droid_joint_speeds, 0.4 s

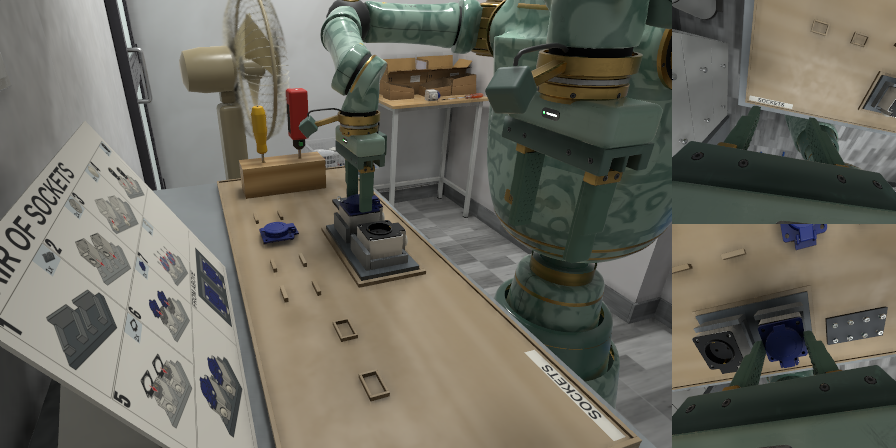R joints 104 20 -105 101 -114 90 -128, 449 -50 931, -1 0 -100, 3 -100 0, 53. L joints 103 72 -82 118 142 -125 91, 409 340 1051, 0 -1 -100, 1 -100 1, 62. Torso joints 309. Base. Camera 699 623 1236, -26 -86 -44, -95 30 -2

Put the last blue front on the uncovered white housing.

[0.12, 0.02, 0.00, -0.35, 0.16, 0.08, -0.42, 0.52, 0.00, 0.00, 0.00, 0.00, 0.00, 0.00, 0.00, 0.44, 0.000, 0.000, 0.000, 0.000]
